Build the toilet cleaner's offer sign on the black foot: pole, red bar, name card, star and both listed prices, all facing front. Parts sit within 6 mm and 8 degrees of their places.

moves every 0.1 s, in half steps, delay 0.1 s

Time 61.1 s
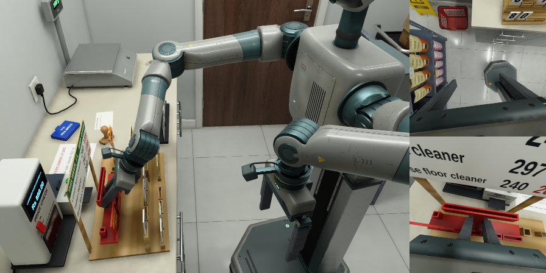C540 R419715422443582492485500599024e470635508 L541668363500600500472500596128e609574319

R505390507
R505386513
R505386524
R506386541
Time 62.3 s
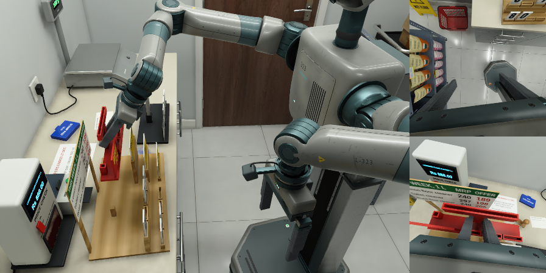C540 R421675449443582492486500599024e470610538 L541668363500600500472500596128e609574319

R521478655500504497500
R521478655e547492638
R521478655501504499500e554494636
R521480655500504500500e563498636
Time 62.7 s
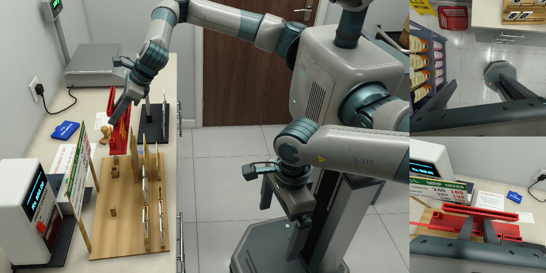C540 R424671472443582493488500599024e475609561 L541668363500600500472500596128e609574319

R521478655500504500500
R521480655
R521480652500504500500
R521478652
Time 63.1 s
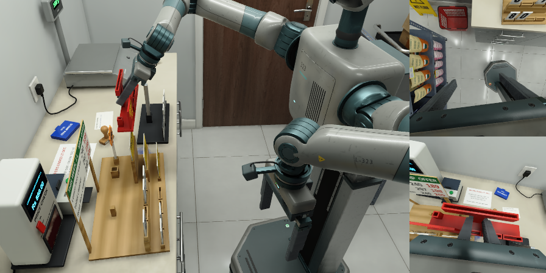C540 R426668496443582494490500599024e485609582 L541668363500600500472500596128e609574319

R521480652501504499500
R521478652
R521478652500504500500e604522600
R522478650500504500500e606526594
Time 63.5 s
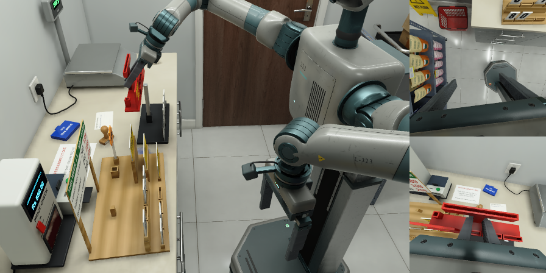C540 R428665519443582495491500600024e499612601 L541668363500600500472500596128e609574319

R521484641e601528582
R520492624e588528564
R514508589
R510522555
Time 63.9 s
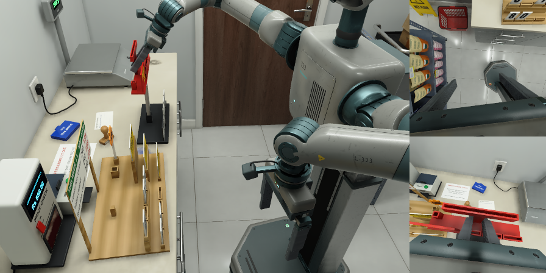C540 R431663541443582495492501600024e515616615 L541668363500600500472500596128e609574319

R504528525501502501500
R503524508
R504514501
hold
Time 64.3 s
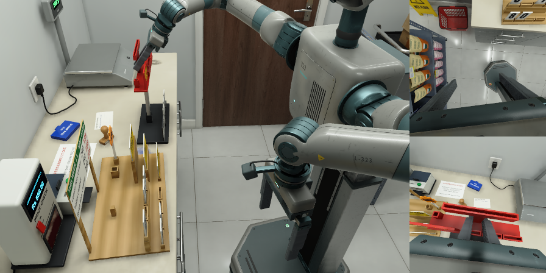C540 R431667548443582496493500600024e520619619 L541668363500600500472500596128e609574319

hold
hold
hold
hold
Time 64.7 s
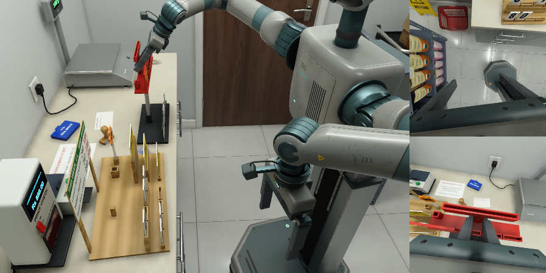C540 R432668548442582496493500600024e520619619 L541668363500600500472500596128e609574319

hold
hold
R503496497
hold
hold
R503496497
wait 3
R503498500
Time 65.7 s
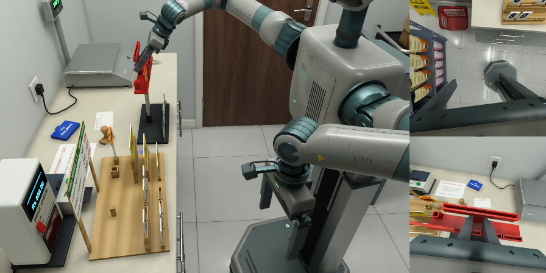C540 R431668547442582496493500600024e520619619 L541668363500600500472500596128e609574319

R506502500500498500500
R507506501
R507508501500496500500
R504510501
R503510500
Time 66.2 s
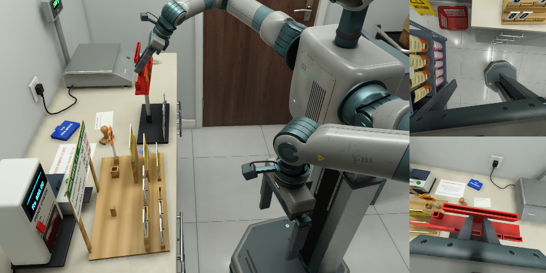C540 R432669548442582496492500600024e520620619 L541668363500600500472500596128e609574319

R503512500
R503512500
R504514498
R503514500
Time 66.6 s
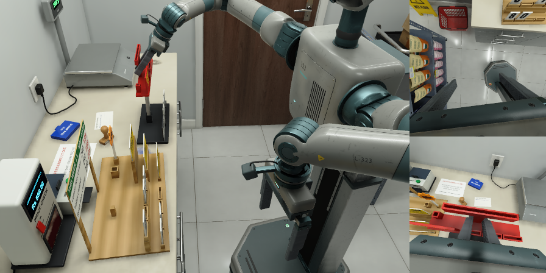C540 R432671548443582495491500600024e521620619 L541668363500600500472500596128e609574319

R503514500
R503512500
R503512500
R504512501
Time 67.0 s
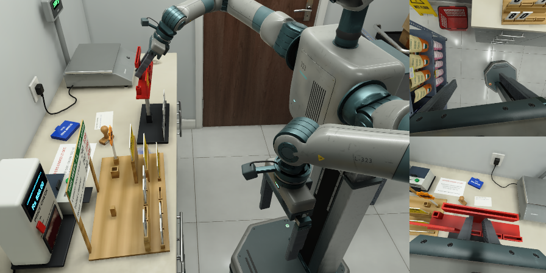C540 R432674548442582495491500600024e521621620 L541668363500600500472500596128e609574319

R504514501
R503514500
R503514500
R503512500
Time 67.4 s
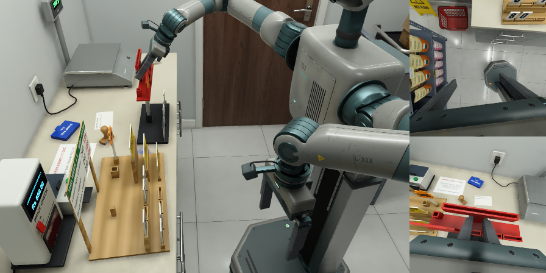C540 R432677548443582495492500600024e521622620 L541668363500600500472500596128e609574319

R504512498
R504512498
hold
hold
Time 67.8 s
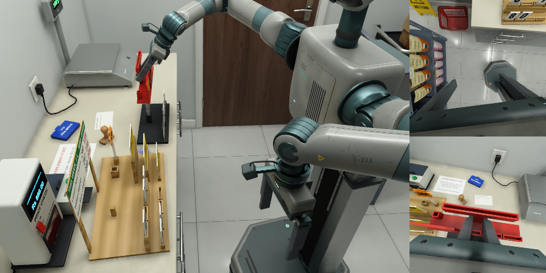C540 R432679548443582495491500600024e521622620 L541668363500600500472500596128e609574319

hold
hold
hold
hold
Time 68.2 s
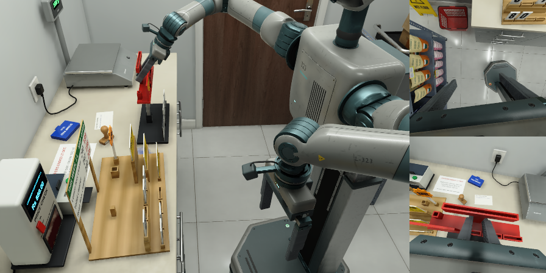C540 R432679547443582495491500600024e521622620 L541668363500600500472500596128e609574319

hold
R503498500
hold
hold
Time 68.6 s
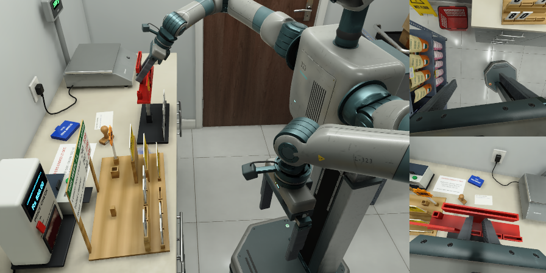C540 R432679547443582495491500600024e521622620 L541668363500600500472500596128e609574319

hold
hold
hold
hold
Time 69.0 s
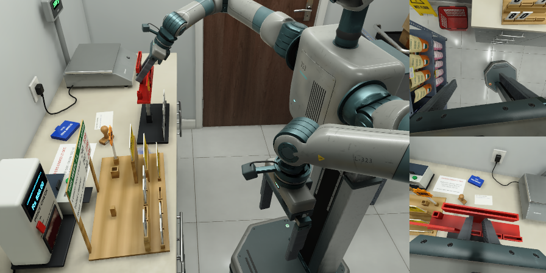C540 R432679547443582495491500600024e521622620 L541668363500600500472500596128e609574319

hold
R503498500500500500514
hold
hold
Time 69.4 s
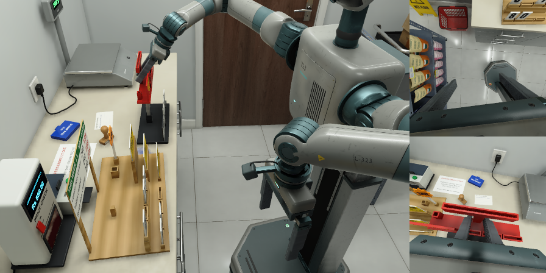C540 R432679547443582495491500600038e521622620 L541668363500600500472500596128e609574319

hold
hold
R510486501
R523468502
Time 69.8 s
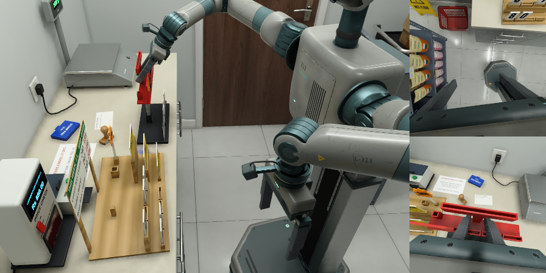C540 R432679548443582495491500600038e521622620 L541668363500600500472500596128e609574319

R540448504
R552430502500502500500
R564420498500504497500
R572416492500510494500
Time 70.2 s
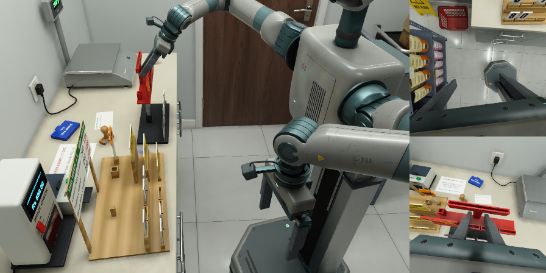C540 R438671548442582496492500600038e524622621 L541668363500600500472500596128e609574319

R577422478500518492500
R581436465501528487500
R577458451501536484500
R571476443499542483500e417444440
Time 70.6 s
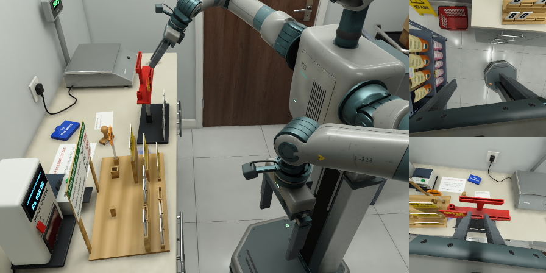C540 R449660545446584501502500600038e523619621 L541668363500600500472500596128e609574319

R565492438499546480500e408442429
R559498435498548482500e407440421
R555504434496548480500
R546510431495548482500
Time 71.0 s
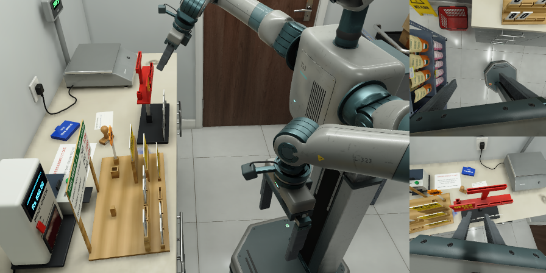C540 R459659536456589512526500597038e510611611 L541668363500600500472500596128e609574319

R535518429493548480500
R521526427492548482500
R505536423491548483500
R492544422491546483500
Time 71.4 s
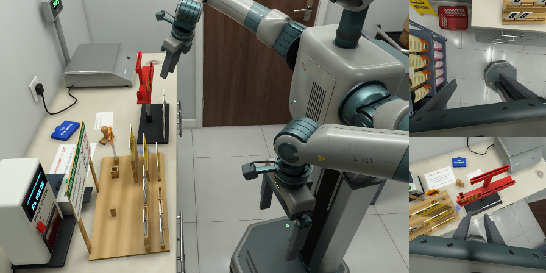C540 R464662525469593519549499587038e498604598 L541668363500600500472500596128e609574319

R482552419489546485500e434504415
R475558418487546485500e440512418
R468560417485548487500
R465562417485548487500
